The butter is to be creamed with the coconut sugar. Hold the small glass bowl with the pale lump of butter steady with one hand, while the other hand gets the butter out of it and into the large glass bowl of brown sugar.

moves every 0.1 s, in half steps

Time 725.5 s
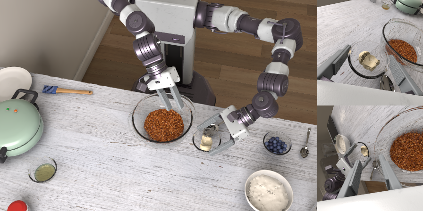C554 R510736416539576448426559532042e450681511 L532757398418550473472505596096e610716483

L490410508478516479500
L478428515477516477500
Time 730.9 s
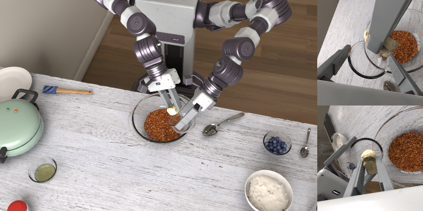C554 R509739417538579451424556532027e449682510 L512743411437571469516551585096e593689489

R468564541516490520500
R468574539516488520500
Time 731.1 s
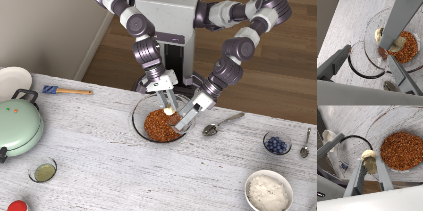C554 R506745421534583456419550531026e449682510 L512744411437571469516551585096e593689489

R470576538516488520500
R468576539516488520500
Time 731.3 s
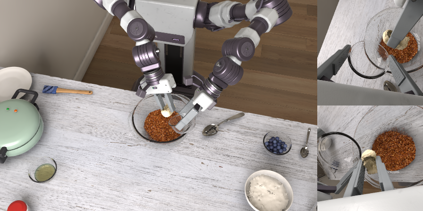C554 R504751423531586461416544530026e449683509 L512744411437571469516551585096e593689489

R469574540517488521500
R469574540516488520500
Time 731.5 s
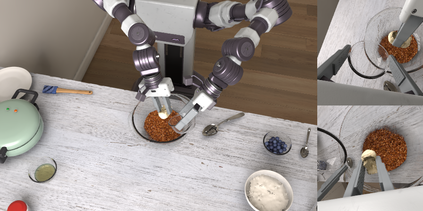C554 R501760428526591468411535529026e450684508 L512744411437571469516551585096e593689489

R471570536516488520500e510524478
R476556530512492515500e504526476
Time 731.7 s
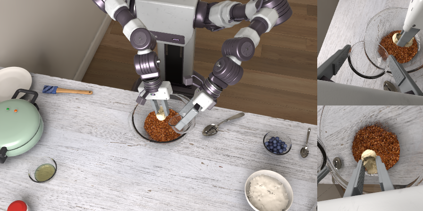C554 R498767431520594474408528527026e451686507 L512744411437571469516551585096e593689489

R483540522510494511500e505522482
R488522514
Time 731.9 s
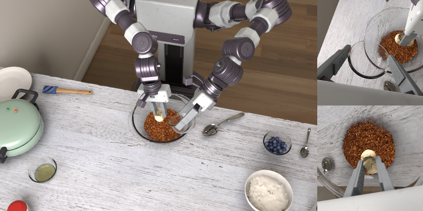C554 R496771433518596477406524526026e451688505 L512744411437571469516551585096e593689489

R493506507502498504500
R498498503
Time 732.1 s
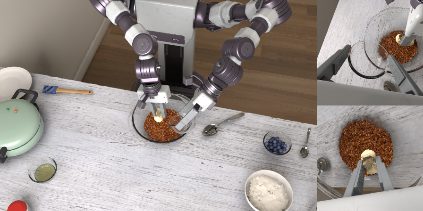C554 R495773434516596478406522525026e451688505 L512744411437571469516551585096e593689489

hold
hold
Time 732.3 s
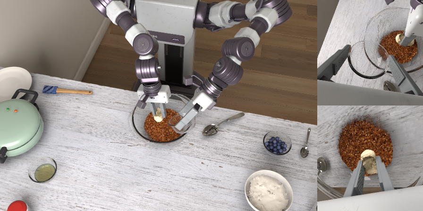C554 R496773434516596478406521525026e451688505 L512744411437571469516551585096e593689489

hold
R499498502498500499519
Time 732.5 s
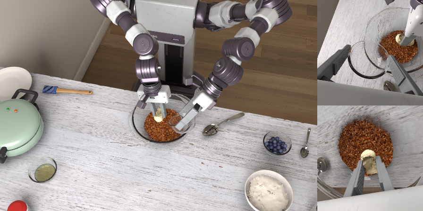C554 R496773434516596478406521525026e451688505 L512744411437571469516551585096e593689489

hold
hold
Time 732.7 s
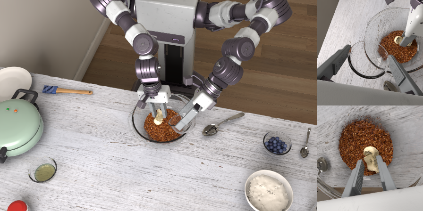C554 R496773434516596478406522525035e451688505 L512744411437571469516551585096e593689489

hold
hold
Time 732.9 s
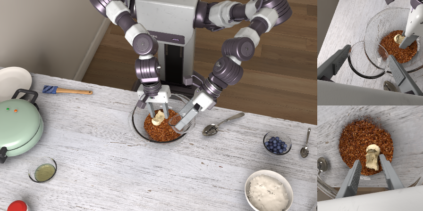C554 R496773434516596478406522525045e451688505 L512744411437571469516551585096e593689489

hold
R498496503
